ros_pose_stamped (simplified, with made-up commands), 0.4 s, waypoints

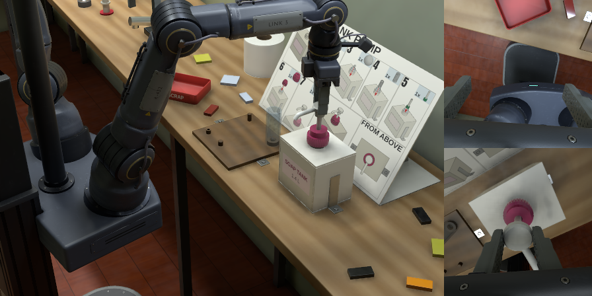R 430 -446 239, 0 0 -100, -53 -85 0, 34. L 351 138 298, 0 0 -100, 0 -100 0, 110. Base. Camera -569 -1365 1024, 51 65 -56, 78 -62 -1
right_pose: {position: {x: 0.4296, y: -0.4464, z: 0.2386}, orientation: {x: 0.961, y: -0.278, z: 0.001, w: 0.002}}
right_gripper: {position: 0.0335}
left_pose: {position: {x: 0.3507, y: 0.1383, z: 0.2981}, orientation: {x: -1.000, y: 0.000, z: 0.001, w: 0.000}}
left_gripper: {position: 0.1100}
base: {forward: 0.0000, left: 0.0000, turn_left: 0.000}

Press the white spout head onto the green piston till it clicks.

right_pose: {position: {x: 0.4288, y: -0.4450, z: 0.2194}, orientation: {x: 0.962, y: -0.274, z: 0.000, w: 0.002}}
right_gripper: {position: 0.0000}
left_pose: {position: {x: 0.3510, y: 0.1381, z: 0.2979}, orientation: {x: -1.000, y: 0.000, z: 0.001, w: 0.000}}
base: {forward: 0.0003, left: 0.0001, turn_left: 0.001}
